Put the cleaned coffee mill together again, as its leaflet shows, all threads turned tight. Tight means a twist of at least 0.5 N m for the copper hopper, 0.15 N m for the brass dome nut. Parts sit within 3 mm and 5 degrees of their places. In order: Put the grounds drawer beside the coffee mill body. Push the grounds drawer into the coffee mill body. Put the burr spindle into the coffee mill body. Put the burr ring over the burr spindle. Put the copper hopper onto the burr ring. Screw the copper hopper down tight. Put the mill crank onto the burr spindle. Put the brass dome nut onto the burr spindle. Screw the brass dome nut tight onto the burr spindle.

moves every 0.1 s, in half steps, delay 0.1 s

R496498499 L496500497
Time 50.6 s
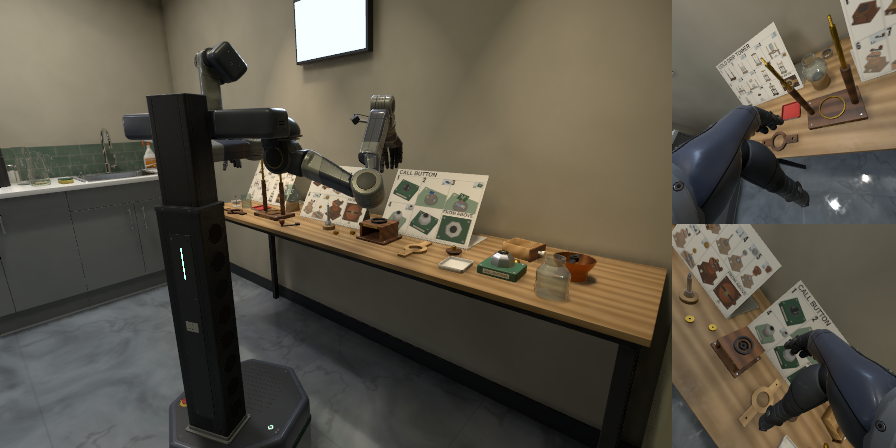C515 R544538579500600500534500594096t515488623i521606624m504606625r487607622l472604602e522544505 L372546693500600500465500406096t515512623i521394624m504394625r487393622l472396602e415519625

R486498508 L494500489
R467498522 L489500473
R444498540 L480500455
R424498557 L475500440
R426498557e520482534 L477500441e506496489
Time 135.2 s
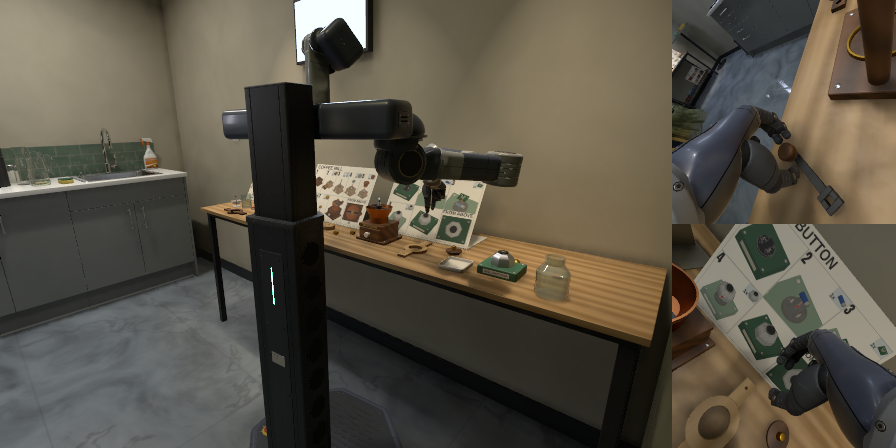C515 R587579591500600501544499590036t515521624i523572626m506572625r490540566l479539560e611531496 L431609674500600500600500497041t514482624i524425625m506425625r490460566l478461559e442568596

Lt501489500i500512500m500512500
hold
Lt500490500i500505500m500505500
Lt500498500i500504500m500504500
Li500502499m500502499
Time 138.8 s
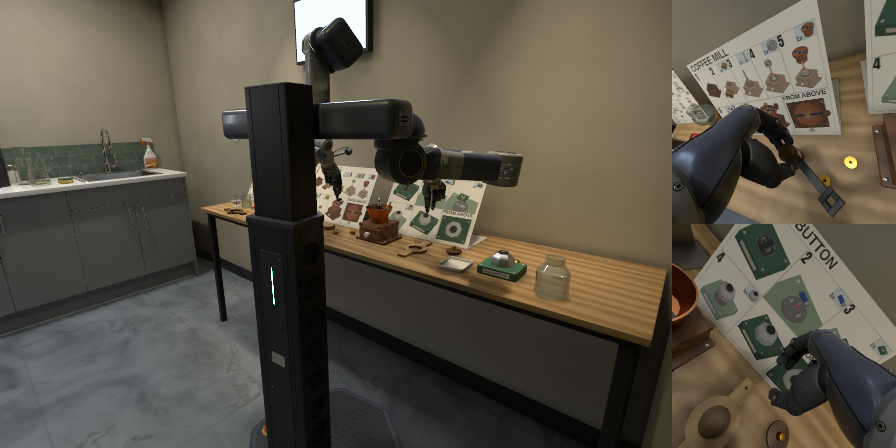C515 R587579591500600501544499590036t515521624i523572626m506572625r490540566l479539560e611531496 L504568642507599492464495407019t515471624i524438626m506438625r490458556l478458551e444572593

L604462459495576495500e538458538
L604464459495576495500e542456536
L604472457494576497500
L604478457494576497500
L604486457494576497500
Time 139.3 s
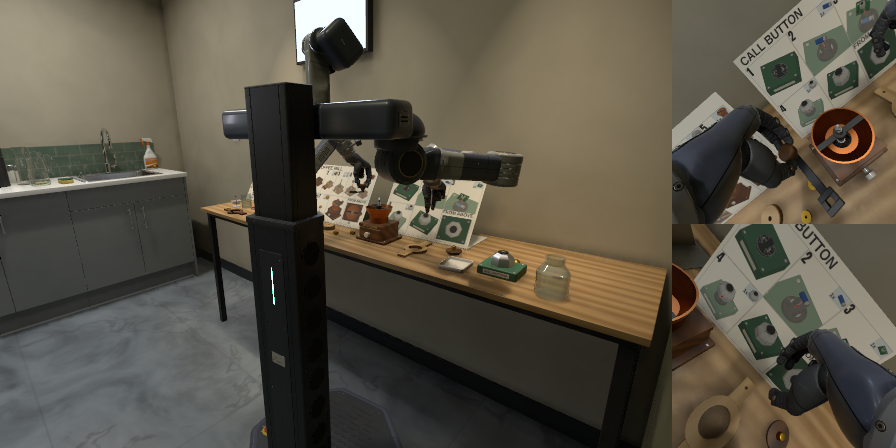C515 R587579591500600501544499590036t515521624i523572626m506572625r490540566l479539560e611531496 L532561630500599484411492454019t515471624i524438626m506438625r490458556l478458551e458560602

L604492457494574499500
L604496457494574499500
L598500457496570499500
L580508464498558500500
L558514474498542500500
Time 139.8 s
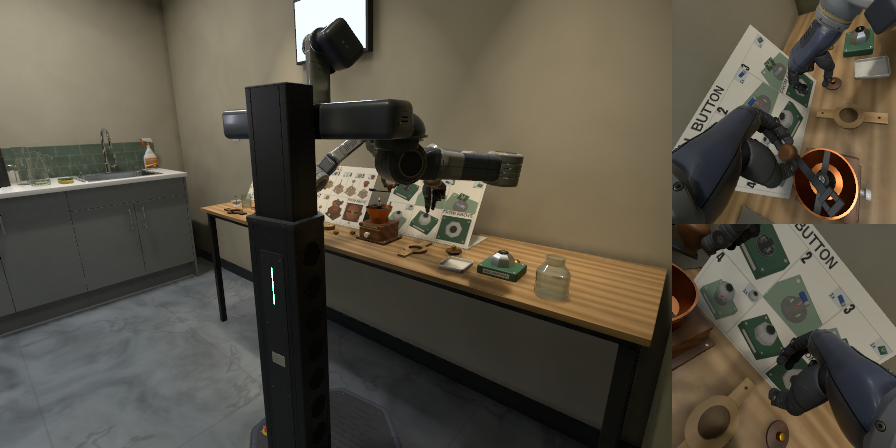C515 R587579591500600501544499590036t515521624i523572626m506572625r490540566l479539560e611531496 L558561620488598484402491519019t515471624i524437626m506438625r490458556l478458551e481546603

L531522486498524500500
L511526494500510500500
L500520498
Lm501507498r500499500
hold
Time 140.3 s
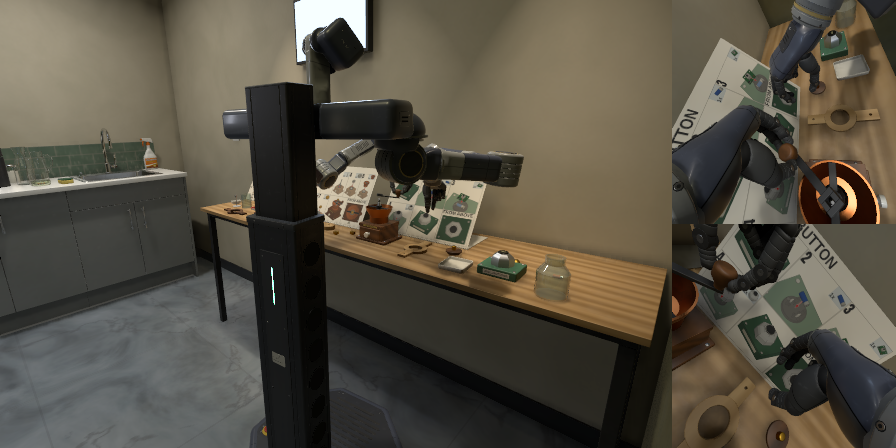C515 R587579591500600501544499590036t515521624i523572626m506572625r490540566l479539560e611531496 L562566618486598485405491530019t515471624i524437626m506438625r490458556l478458551e485545601

hold
hold
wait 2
L496498499
hold
hold
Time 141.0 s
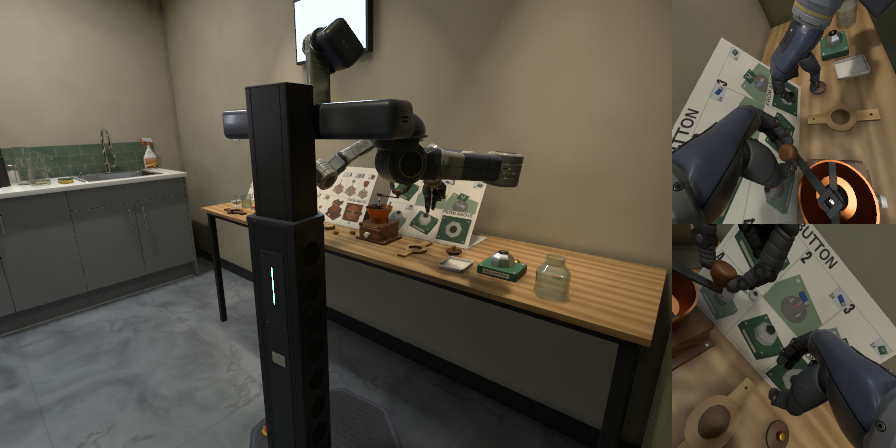C515 R587579591500600501544499590036t515521624i523572626m506572625r490540566l479539560e611531496 L562566618486598485405491530019t515471624i524437626m507437625r490457556l478458551e485546601

hold
L494502497501498494500
L493504497504496491500
L494508499503498493500
L498512502
L500512500
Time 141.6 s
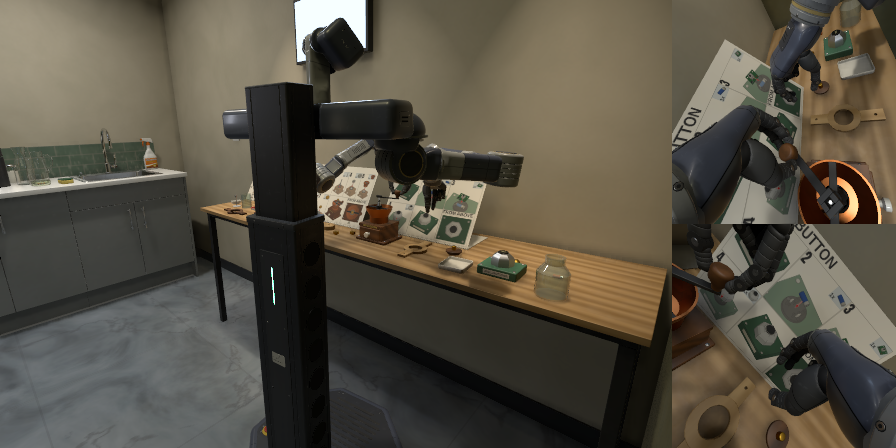C515 R587579591500600501544499590036t515521624i523572626m506572625r490540566l479539560e611531496 L562568618491599487404495528019t515471624i524437626m507437625r490457556l478458551e482550601

L502508500
L498504498
L497502495
L495502495
L495500495e493498503
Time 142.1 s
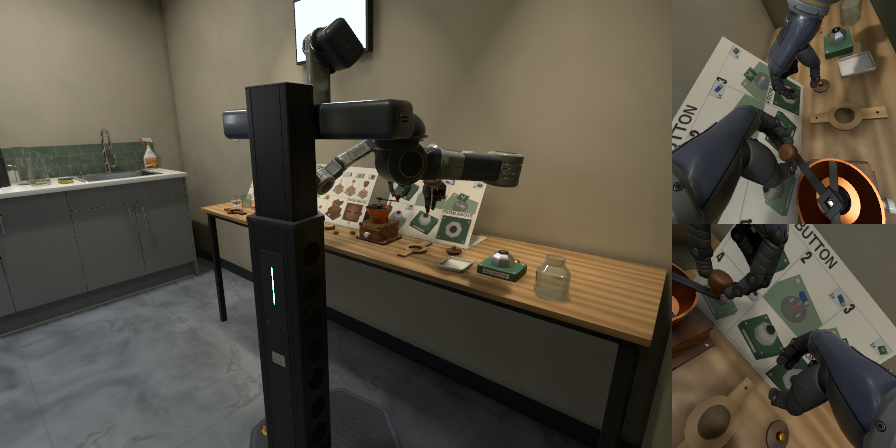C515 R587579591500600501544499590036t515521624i523572626m506572625r490540566l479539560e611531496 L562570618491599486404495528019t515471624i524437626m507437626r490457556l478458551e482551601

L495498495503500496500
L495496495505500493500
L493498495510500490500
L493498495512500488500t503485496i498510497
L495498495512500490500
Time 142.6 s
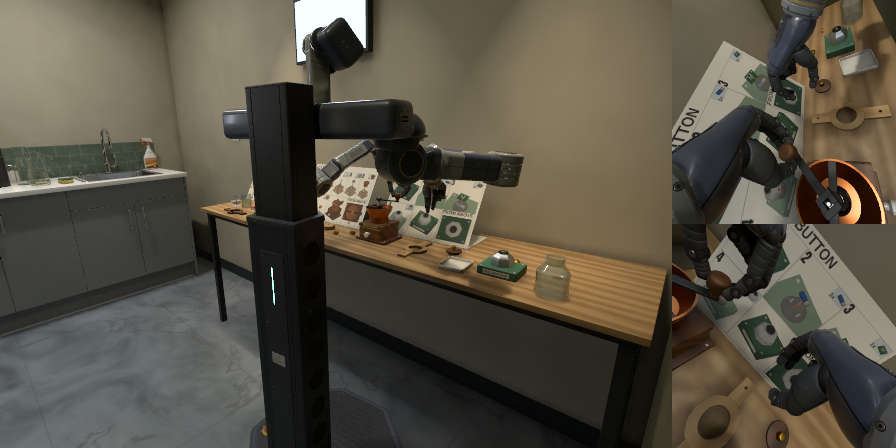C515 R587579591500600501544499590036t515521624i523572626m506572625r490540566l479539560e611531496 L561570617497600492404499528019t515471624i524437626m507437626r490457556l478458551e477555601

L494498497510500492500m499509496
hold
hold
Lt502488497i499507498m500506498
L498500498t501496499i500502499m500502499
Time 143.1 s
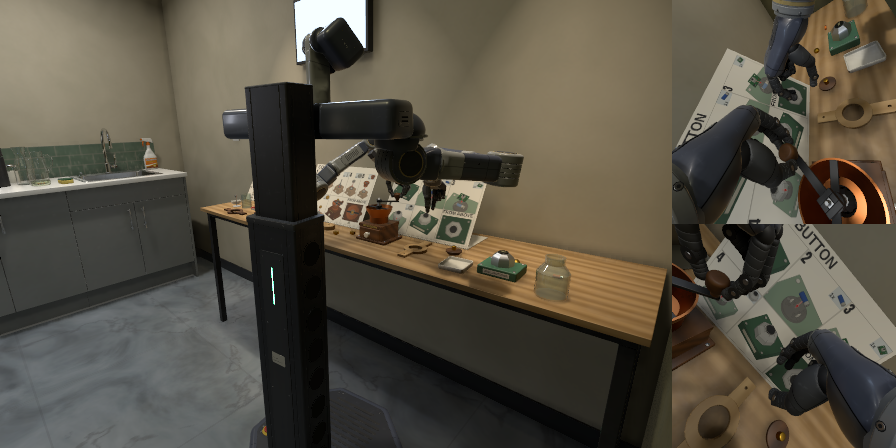C515 R587579591500600501544499590036t515521624i523572626m506572625r490540566l479539560e611531496 L561570617502600498404502528019t515471624i524438626m506438625r490457556l478458551e476557600

Lt500501500i500499500m500499500
Lt500502500i500498500m500498500
Lt500503500i500497500m500497500
Lt500504500i500496500m500496500
Lt500508500i500490499m500489499r500502503l500502504
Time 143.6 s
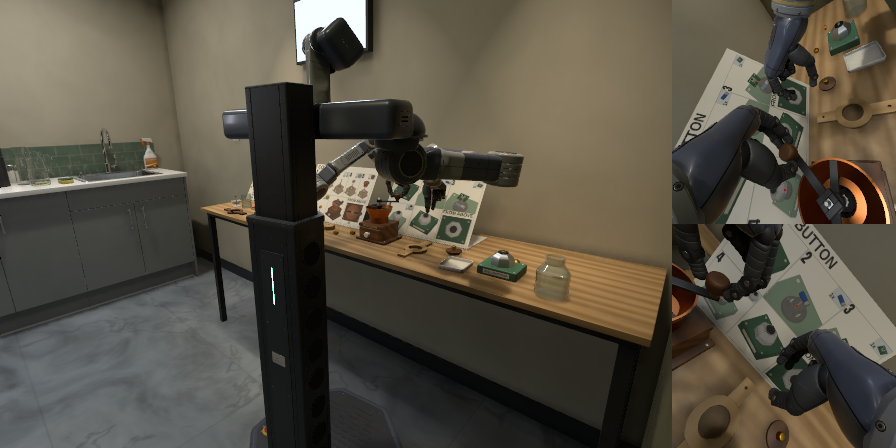C515 R587579591500600501544499590036t515521624i523572626m506572625r490540566l479539560e611531496 L561570617502600498404502528025t515474624i524434626m507434626r490457556l478458551e476557600

Lt500506500m500491499r500503504l500501503
Li500494500m500494500r500502507l501502506
Lm500499500l501500503
R501500496 L498496500r500500504l500500503
R513504486498494500500 L496480499l500500502
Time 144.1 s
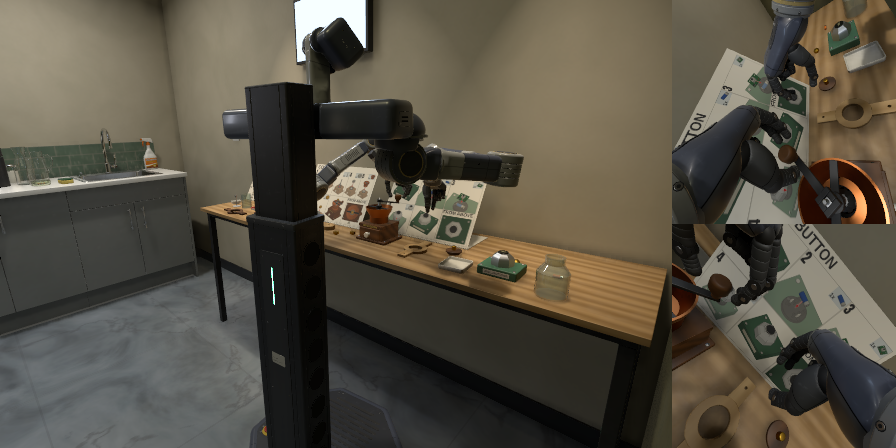C515 R587579591500600501544499590036t515521624i523572626m506572625r490540566l479539560e611531495 L561570617502600498404502528041t515481624i524425626m507425625r490460563l479460557e476557600

R530512471498488500500 L493464503500498498500r500500502
R552520451500482500500e512514427 L481456513500490498500r500500502
R569528436502476500500e510516404 L466458528502484500500t500498500i500503500m500502500l501501502
R581532426502472500500e501524396 L446464549502474502500t500496500l501501501
R584534424500472500500e494524403 L429470564502466502500t500498501i500502500
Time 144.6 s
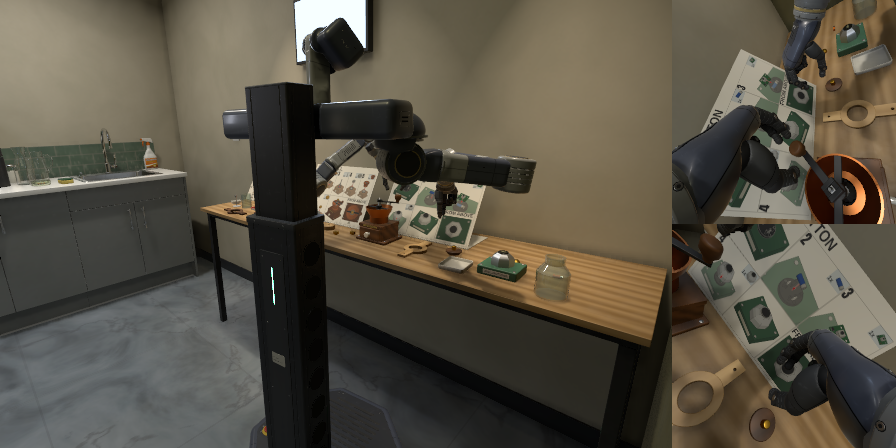C515 R601584580500600500529500596036t515521624i523572626m506572625r490540566l479539560e613535475 L556561622502600499402502520039t515480624i524427626m507426625r490460566l479461559e472553603

R584536424500472500500e487524416 L420472570502464502500t500495500i499503500m500503500r500500499
R584534424500470500500e483528428 L419472572500464502500t500501500i499500500m500501500r501500500
R586534425500470500500e482532446 L424472569500464502500t500501500r501500500
R586534423500470498500e481534460 L432474560502468502500i500499500r500500501
R586534423500468498500e484532477 L449480545502476502500r499500500
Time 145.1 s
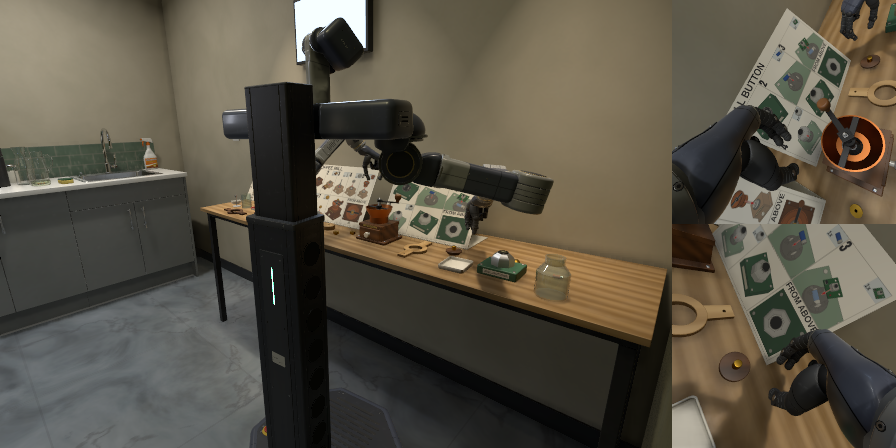C515 R624594559499600500502500600036t515521624i523572626m506572625r490540566l479539560e609543456 L535553641501600499401501485035t515478624i523428626m507428625r491460566l479461559e460551607

R586534425500468498500e491524494 L466488528502484500500
R581534428498470500500 L483494513
R574530433498474500500
R554522449500480498500
R535512468500486498500
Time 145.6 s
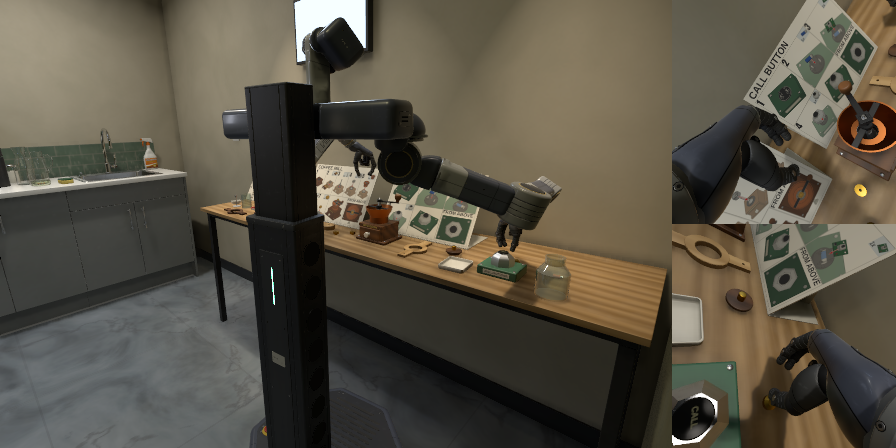C515 R646603540499600500477500597036t515521624i523572626m506572625r490540566l479539560e607548456 L529551647500600500403500476036t515479624i523428626m507428625r490460566l479461559e458550607

R515504485
hold
hold
hold
hold
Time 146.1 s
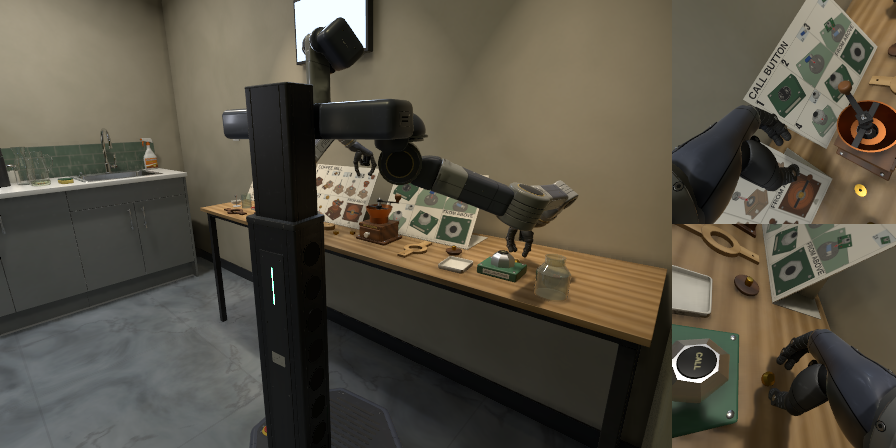C515 R650605537500600500472500596036t515521624i523572626m506572625r490540566l479539560e607548457 L529551647500600500403500476036t515479624i523428626m507428625r490460566l479461559e458550607

hold
R496498501
hold
hold
hold
R498518500
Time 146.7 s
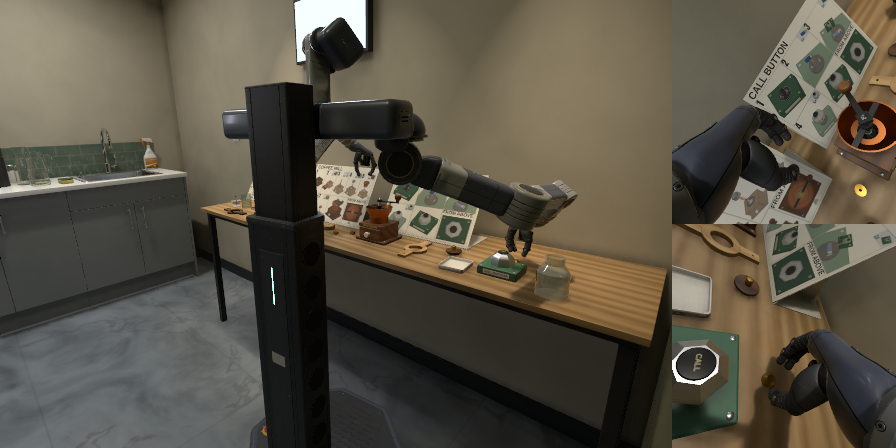C515 R650605537500600500472500596036t515521624i523572626m506572625r490540566l479539560e607548457 L529551647500600500403500476036t515479624i523428626m507428625r490460566l479461559e458550607

R498536500
R496540499e500512512
R498532500
R498518500
hold
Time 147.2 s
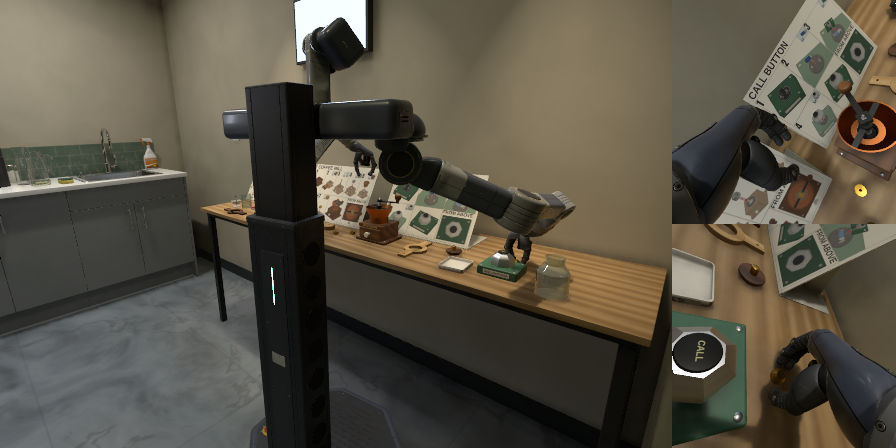C515 R649613537499600500472500596036t515521624i523572626m506572625r490540566l479539560e607551459 L529551647500600500403500476036t515479624i523428626m507428625r490460566l479461559e458550607

hold
Rt500504500i500495499m500496500
Rt500512500i500488499m500488500
Ri500489500
Rt500501500i500499500m500499500
Rt500504498i500499499m500500499r500500498l500500498
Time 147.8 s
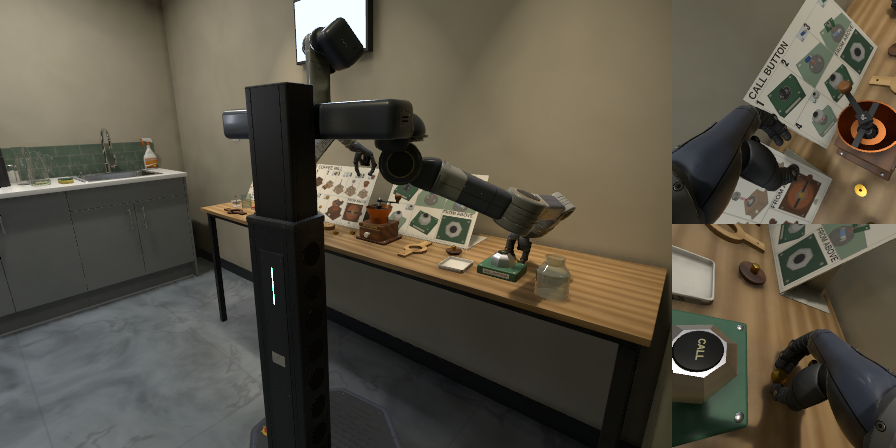C515 R649613537500600500472500596018t515529625i524563626m506562626r490540566l479539560e607551459 L529551647500600500403500476036t515479624i523428626m507428625r490460566l479461559e458550607

Rt501509497i499497498m500498498r500500497
R498496500t501511497i499494499m500495498l501500497
R498484500t501509498r500500497l501501497
R498466500r500500497
R498446498r500500497l501500498
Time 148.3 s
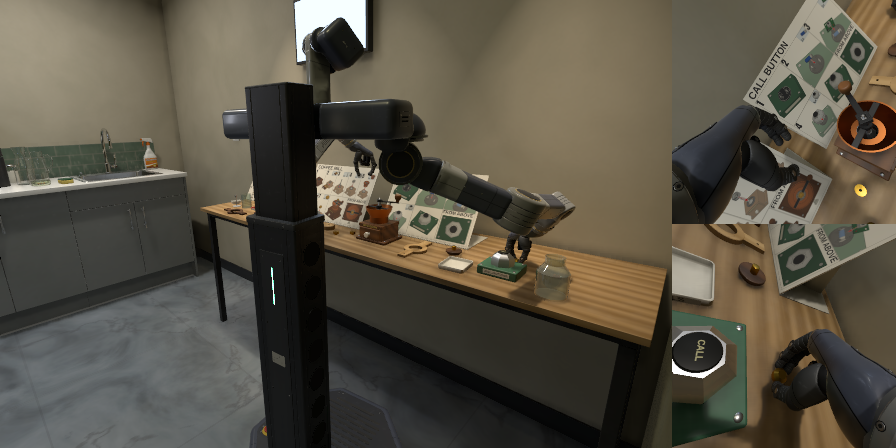C515 R650611538500600500472500596017t515531623i523563625m507563624r490540562l479540556e607550459 L529551647500600500403500476036t515479624i523428626m507428625r490460566l479461559e458550607

R496436499i499494498m499496499r500500497l500500498
R496446499l500500498
R498462500r500501497l500500498e507476497
R498480500e506484501
R498492500l500501498
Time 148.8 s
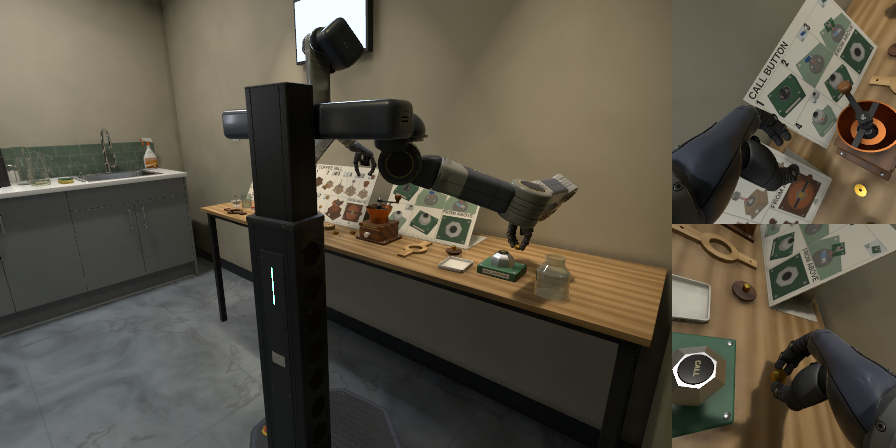C515 R650599537500600500472500596017t515531624i523563625m506562624r490540558l479540553e608544456 L529551647500600500403500476036t515479624i523428626m507428625r490460566l479461559e458550607

hold
Rt500509498r500501499
R496498501
R480490510
R461480525r499501499l500501499
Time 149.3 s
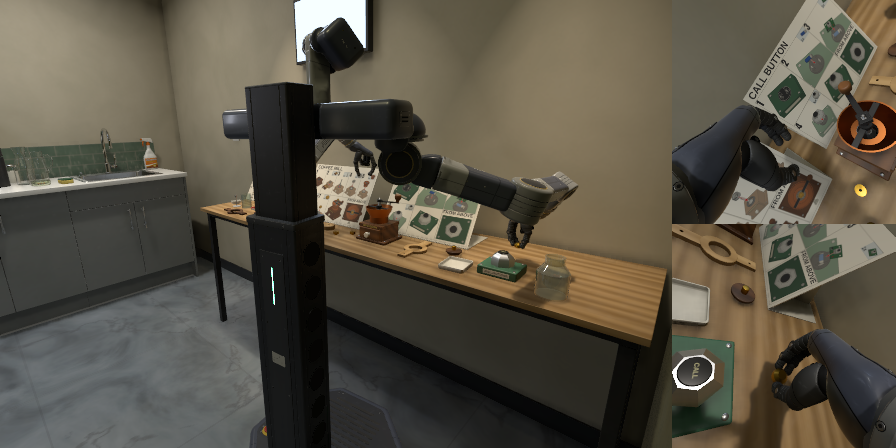C515 R648598539500600500472500596017t514531624i523563625m506562624r490541557l478541551e608544456 L530551647500600500403500476036t515479624i523428626m507428625r490460566l479461559e458550607

R437468545
R415460561e507486507
R403456569502498502500e511478516
R403454571e514476525
R403454571e515476537
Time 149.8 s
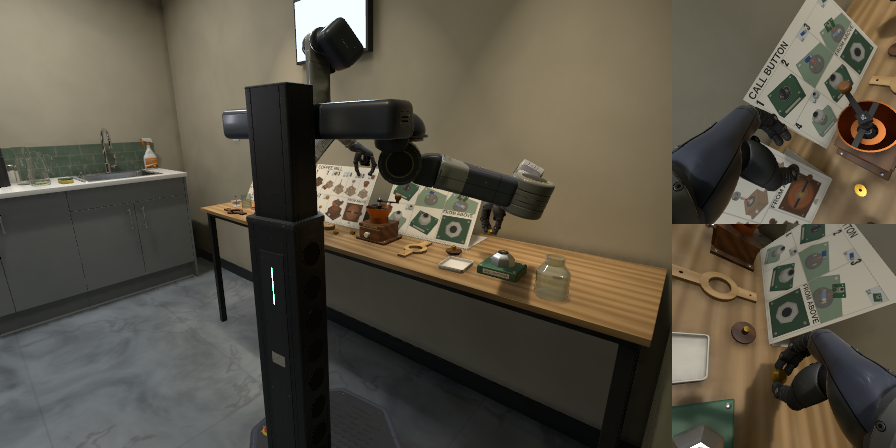C515 R626588555499600500471499596016t514531624i523563625m506562624r490542556l478542551e610540458 L529551647500600500403500476036t515479624i523428626m507428625r490460566l479461559e458550607

R403452571e515474541
R401452569e515472552
R401454571502500502500e513472559
R403454571e511466569
R403454569e507460579
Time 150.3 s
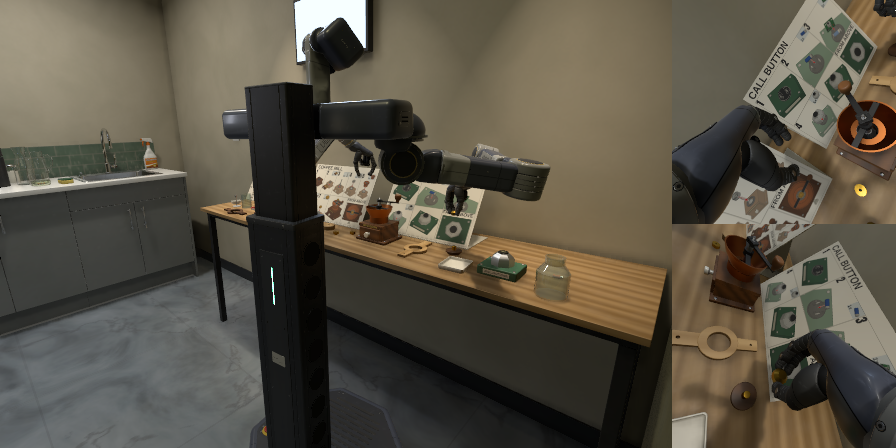C515 R600575574498600501471499596016t514531624i523563625m506562624r490542556l478542551e614532472 L529551647500600500403500476036t515479624i523428626m507428625r490460566l479461559e458550607

R401454569502500502500e501466582
R403454571e495466589
R403458571e490462594
R401464571500500502500e480470594
R399468572e472474596
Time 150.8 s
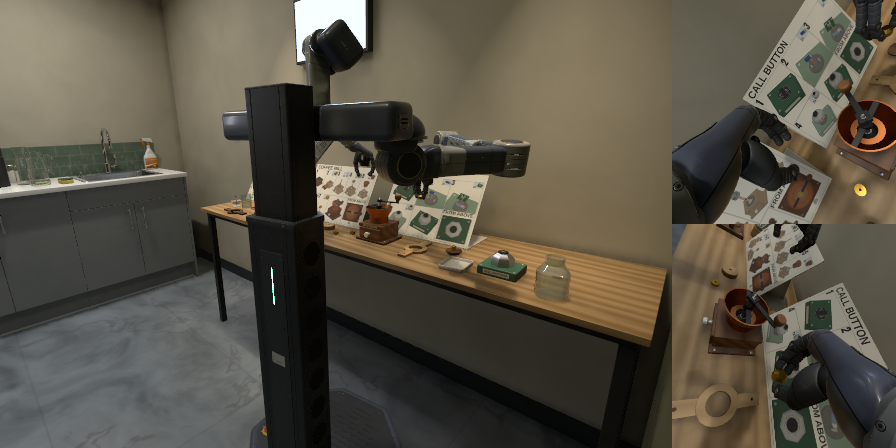C515 R573564594497600501471498596016t514531624i523563625m506562624r490542556l478542551e611521497 L529551647500600500403500476036t515479624i523428626m507428625r490460566l479461559e458550607

R397482570e461478600
R399492572502500502500e453484597
R403498571e446492594
R418508558e452500572
R439518541e459508555
